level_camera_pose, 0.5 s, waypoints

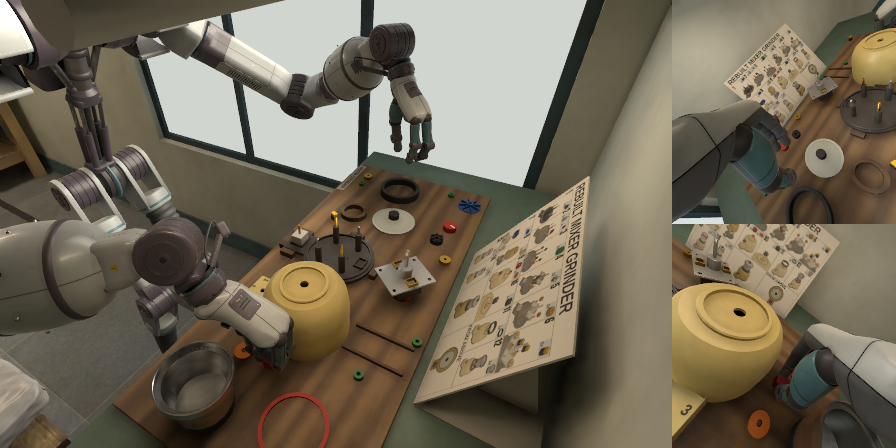R -123 571 360, 0 100 0, 91 1 -41, 2, tips 21 41 153, 24 73 154, 9 54 85. L 167 435 842, 0 100 1, -50 -1 86, 41, tips 21 -27 153, 34 -88 154, 10 -89 154. Base. Camera 629, -1 62 78, 100 2 0
R469643340500600500591501459002t500500500i500500500m500500500 L542609460500600501450499586041t500500500i500500500m500500500 B500500500

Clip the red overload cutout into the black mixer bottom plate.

R473616345499600500591501459000t501511497i501491497m500500495 L542609461500600501450499586041m500499500
